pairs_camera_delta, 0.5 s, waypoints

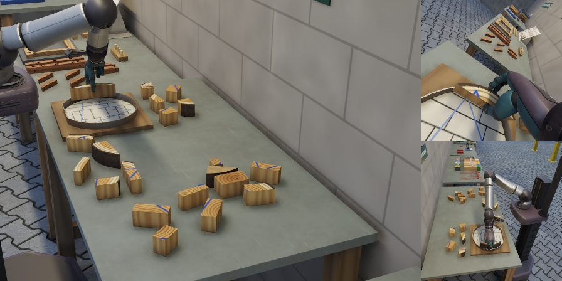R -460 -209 2292, -1 90 44, -34 -41 84, 28, tips 15 24 124, 25 68 125, 7 68 126, -10 43 56, -22 42 51. Base. Camera 892, 1 -90 -44

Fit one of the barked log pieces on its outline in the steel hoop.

position x=-1 y=+12 z=+8 grip=+12 thumb thumb_x=-1 thumb_y=-7 thumb_z=+0 index index_x=+0 index_y=+7 index_z=+0 middle middle_x=+0 middle_y=+8 middle_z=+0 ring ring_x=+0 ring_y=+0 ring_z=+1 little little_x=+0 little_y=-1 little_z=+2
